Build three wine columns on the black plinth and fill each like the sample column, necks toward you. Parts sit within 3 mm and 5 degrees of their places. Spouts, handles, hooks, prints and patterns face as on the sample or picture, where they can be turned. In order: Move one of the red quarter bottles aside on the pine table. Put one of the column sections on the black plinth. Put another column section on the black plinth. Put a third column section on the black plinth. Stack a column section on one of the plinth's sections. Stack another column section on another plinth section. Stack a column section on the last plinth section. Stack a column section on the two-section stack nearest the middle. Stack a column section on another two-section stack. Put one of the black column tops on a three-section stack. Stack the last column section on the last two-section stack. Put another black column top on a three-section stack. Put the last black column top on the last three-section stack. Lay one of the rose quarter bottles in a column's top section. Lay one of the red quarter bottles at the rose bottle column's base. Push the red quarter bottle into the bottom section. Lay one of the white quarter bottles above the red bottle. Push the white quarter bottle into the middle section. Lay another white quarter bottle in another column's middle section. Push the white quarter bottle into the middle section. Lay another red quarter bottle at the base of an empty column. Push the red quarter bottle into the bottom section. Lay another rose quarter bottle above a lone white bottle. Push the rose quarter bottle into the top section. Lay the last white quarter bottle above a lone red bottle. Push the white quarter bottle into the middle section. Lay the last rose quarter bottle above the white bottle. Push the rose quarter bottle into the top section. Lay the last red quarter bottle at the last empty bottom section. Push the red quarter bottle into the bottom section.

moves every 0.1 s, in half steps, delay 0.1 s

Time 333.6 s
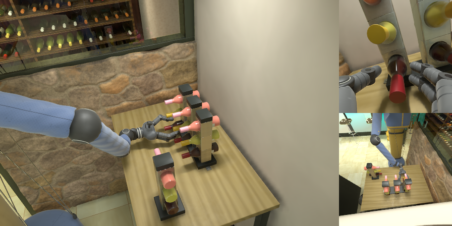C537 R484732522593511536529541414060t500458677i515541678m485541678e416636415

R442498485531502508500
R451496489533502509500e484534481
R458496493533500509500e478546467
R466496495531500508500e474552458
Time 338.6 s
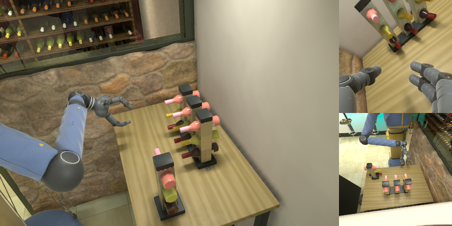C537 R429701516579557524483557420061t500458677i515541678m485541678e413640378

R476500521507498489500e549416558
R482506520507498489500e543418565
R495510519507498489500e538414576
R502516517507498489500
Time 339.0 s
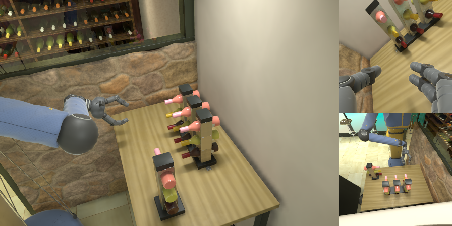C537 R426702520583548529490563423061t500458677i515541678m485541678e425616396

R504516516507498487500
R506516518507500487500
R513522520508500486500e499448605
R522528520511498482500e488454615
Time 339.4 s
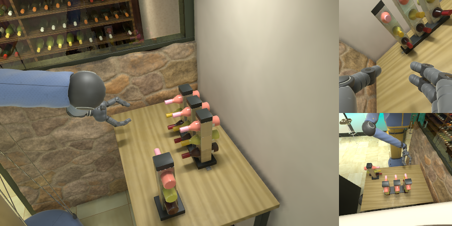C537 R428706524587536533499569428061t500458677i515541678m485541678e428597422

R527528522511498480500
R527530522511498480500
R530532518511500480500e471518585
R530530518509500482500e476546554
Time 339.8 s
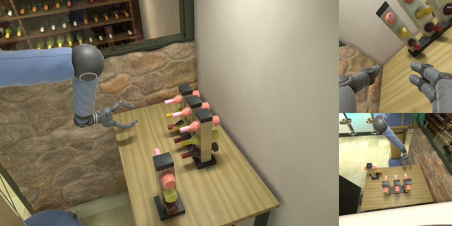C537 R435713529591517538513575435061t500458677i515541678m485541678e422592449

R521528514508500486500e479558532
R513518512507500487500e482552522
R504510509e491536510
R499502504e499518498
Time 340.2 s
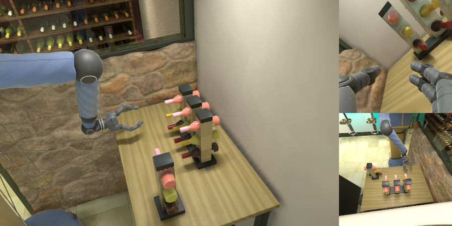C537 R439717531591507540520577440061t500458677i515541678m485541678e418601455

hold
R498498499500500500500
hold
hold
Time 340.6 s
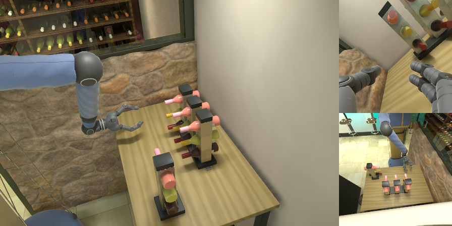C537 R439717531591507540520577440061t500458677i515541678m485541678e418602454

hold
hold
hold
hold
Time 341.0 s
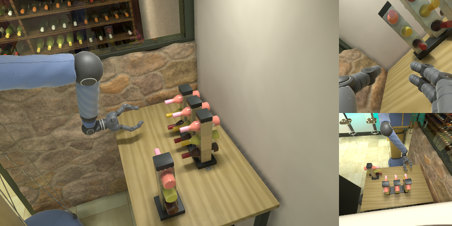C537 R439717531591507540520577440061t500458677i515541678m485541678e418602454

hold
hold
hold
hold
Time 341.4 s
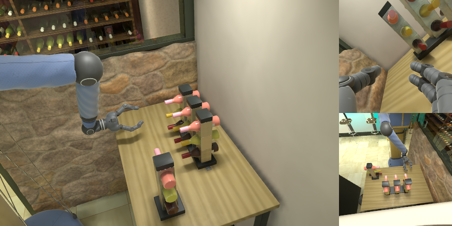C537 R439717531591507540520577440061t500458677i515541678m485541678e418602454

done
